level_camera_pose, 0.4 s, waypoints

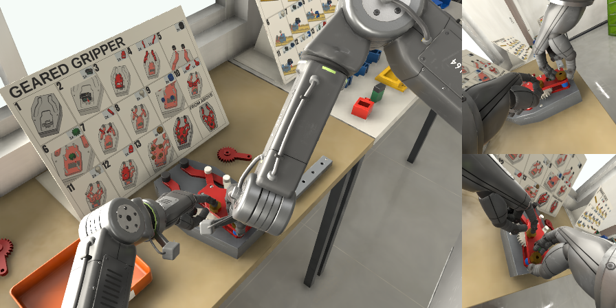R 20 623 430, 0 100 0, -18 0 98, 25, tips 13 20 104, 20 58 105, 6 58 105, -8 34 55, -18 33 50. L -54 636 427, 32 94 9, -40 22 -89, 0, tips 27 -65 79, 24 -93 101, 4 -33 53, -8 -32 49, -19 -32 46. Base. Camera 701, 1 72 69, 100 -1 0
R505656357500600500482500598025t500500500i500500500m500500500r500500500l500500500 L487659357532594509460522411000t500500500i500500500m500500500r500500500l500500500 B500500500

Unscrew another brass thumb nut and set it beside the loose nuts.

R505656358500600500481500598017t500504500i499495500m500495500 L487660356532594508460521411000i497508503l500500501
